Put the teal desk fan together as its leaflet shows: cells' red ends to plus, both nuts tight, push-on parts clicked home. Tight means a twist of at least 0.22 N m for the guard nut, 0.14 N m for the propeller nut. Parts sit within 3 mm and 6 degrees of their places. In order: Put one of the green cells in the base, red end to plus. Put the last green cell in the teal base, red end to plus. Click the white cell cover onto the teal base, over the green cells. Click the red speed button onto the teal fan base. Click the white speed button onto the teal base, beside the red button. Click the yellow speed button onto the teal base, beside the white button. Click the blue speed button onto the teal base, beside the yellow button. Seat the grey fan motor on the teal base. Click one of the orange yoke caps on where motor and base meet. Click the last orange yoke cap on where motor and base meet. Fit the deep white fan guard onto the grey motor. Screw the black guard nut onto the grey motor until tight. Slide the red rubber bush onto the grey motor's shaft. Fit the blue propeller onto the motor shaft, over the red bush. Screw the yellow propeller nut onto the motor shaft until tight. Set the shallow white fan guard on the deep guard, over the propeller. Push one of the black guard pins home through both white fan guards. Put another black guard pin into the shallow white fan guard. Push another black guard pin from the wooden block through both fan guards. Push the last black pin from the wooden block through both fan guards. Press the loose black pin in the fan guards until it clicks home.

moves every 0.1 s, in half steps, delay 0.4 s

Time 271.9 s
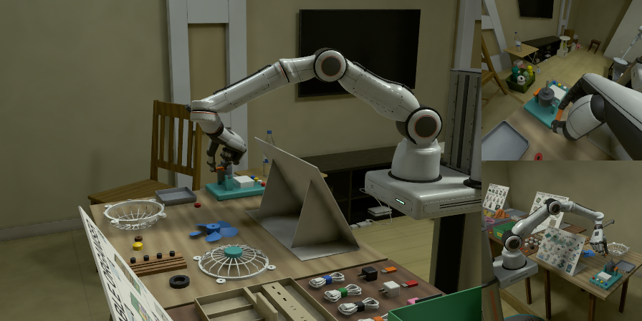C515 R484625694480592533584499554017t522538677i521590678m510564589r486561580l469559572e569531653

Rt500506499i500494499m500500501l501499501
Ri501493498m500500502r500500501
Rr500499502l501499502
Rm499500502
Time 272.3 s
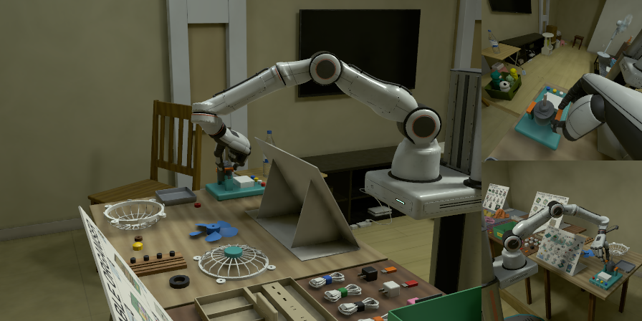C515 R490628703485592535591499541017t523538677i521590678m510564589r486561579l468560572e568533657

hold
hold
hold
hold
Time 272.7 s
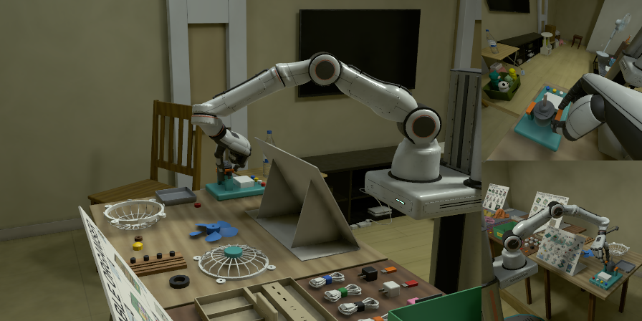C515 R490629703485592536591499541018t523538677i521591678m510563590r486561581l469559573e568533657

hold
R504500498
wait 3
R498500498502502498500
R494504496
R494504496502500500500t500508498m500500501
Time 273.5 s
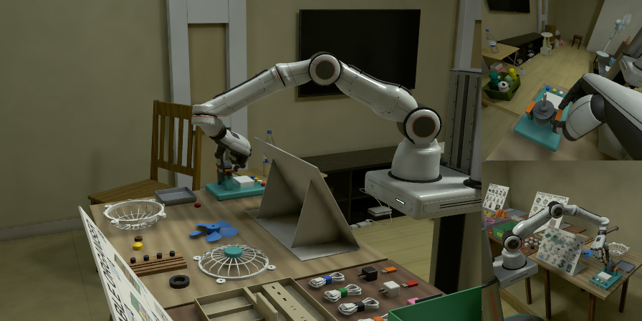C515 R490629703485592536591499541018t523538677i522591678m509563591r486560582l469559574e568533657

Rt500507499
Rr500500501
hold
Rm500500501
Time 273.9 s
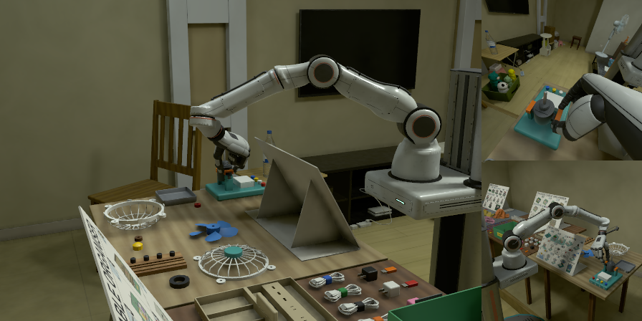C515 R489630702486592537592498540018t523538677i522591678m509563591r486560582l469559574e566536656

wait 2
R502500502
R502504504
R502506502
R502506500
hold
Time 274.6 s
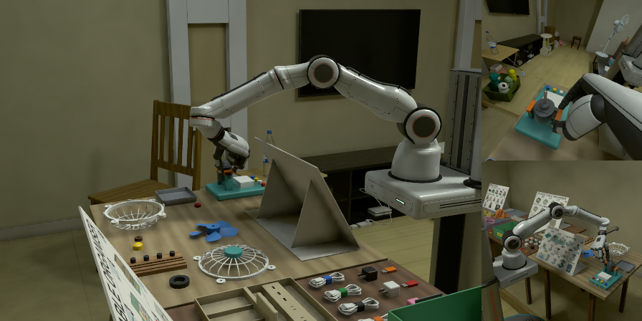C515 R489630702486592537591498540018t523538677i521591678m509563592r486560582l469559574e566536656

R502502500
hold
R502502500t500509498i501492498m500501499r500500499
Rt500510498i501490498m500501498r500501498l500500499
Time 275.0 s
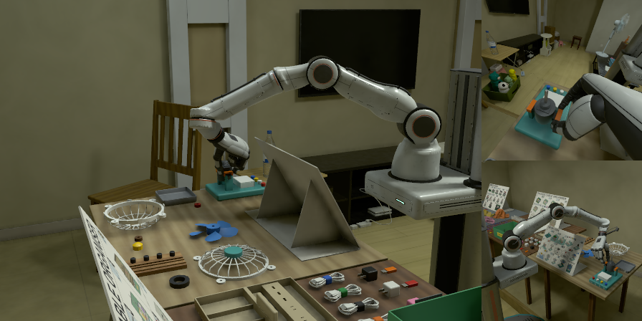C515 R489631703486592537591498540018t523538677i522591678m509563592r486560582l469559574e566536656

Rt500512497i501489497r499501497
Rt501513497i502488497l500501498
Rt501514497i502487497m500500499
hold
R502504500
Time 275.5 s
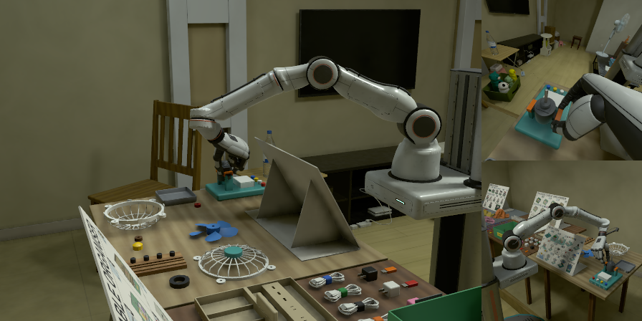C515 R489631703486592537591498540018t522538677i522590678m509564591r486560582l469559574e566537656

R502506500
hold
hold
hold
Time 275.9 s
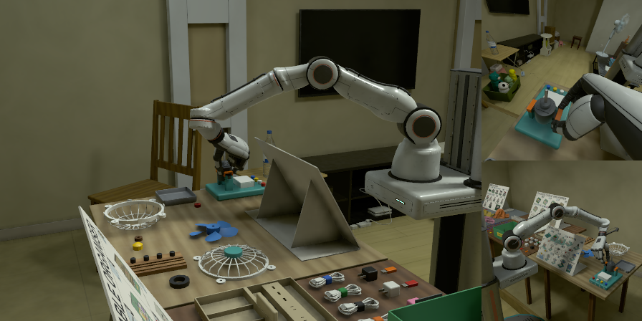C515 R489631703486592537591498540017t522538677i522590678m509564589r485561580l468560572e566537656

R502500500
R502498500
R502494500
R504492500
Rt501511497i502488497
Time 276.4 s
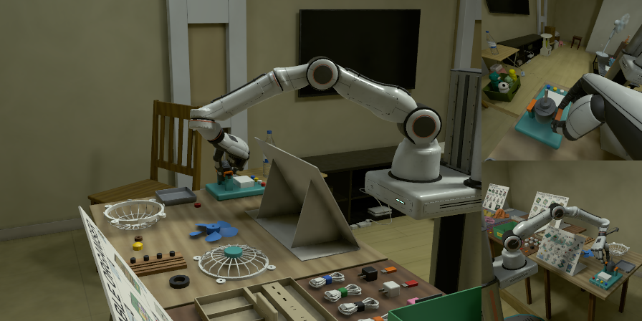C515 R489631703486592537591498540017t522538677i522590678m509564589r485561580l468560572e566537656

R506496502t501507498i501492498
R504496500t500506498i500493498m500500501r500500501l501499501
Rt500506499m500500502
R502500500r500500502l501499502
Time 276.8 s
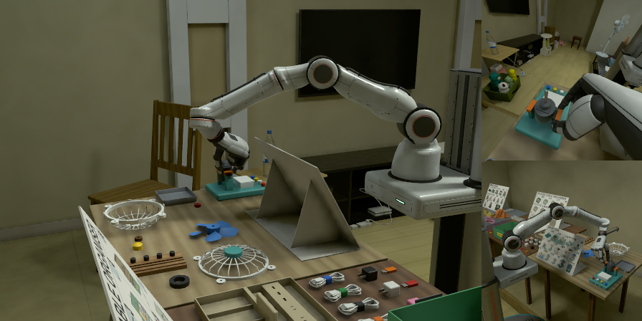C515 R489631703486592537591498540017t523538677i522590678m509564589r485561580l468560572e566536656

R502502500m500500502
R502504500
R502504500
R502504500
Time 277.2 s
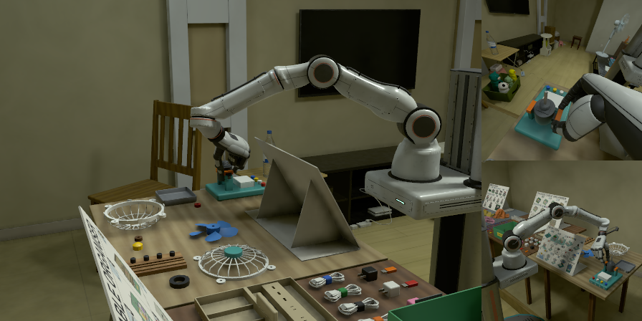C515 R489630703486592537591498540018t522537677i521590678m509563590r485561581l469559573e567536656

R502504500
hold
hold
hold
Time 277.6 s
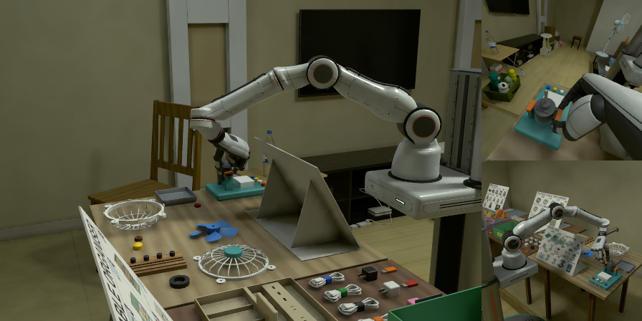C515 R489632703486592537591498540018t522538677i521591678m509563592r485561582l469558574e566536657

R502500498t501510498i502490498
R502504498t501511498m500500499r500500499l501500499
R502506500m500500498r500500498l501501499
R502508500i501489497l500501498
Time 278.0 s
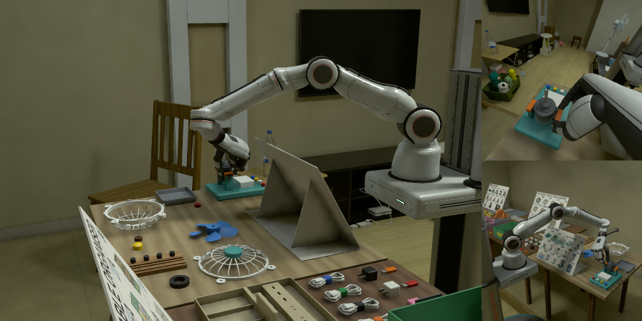C515 R489632703486592537592498540018t522538677i521591678m509563592r485561582l469558574e566536657

R502508500m500501499r500501498
R504510500t500512497i501486496
R504512500t500514497i502484496
R502514500t500516496i502483495
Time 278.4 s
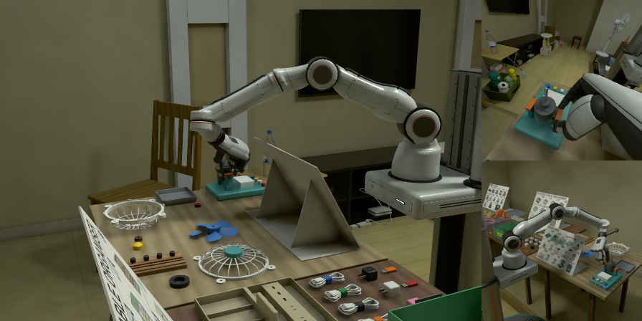C515 R489633703486592537592498540017t523539677i522591679m509563590r486560580l469559573e566537657

Rt500518495i503481494
Rt501520495i504478494m500500499
Rt501521494i504477493
Ri503478493
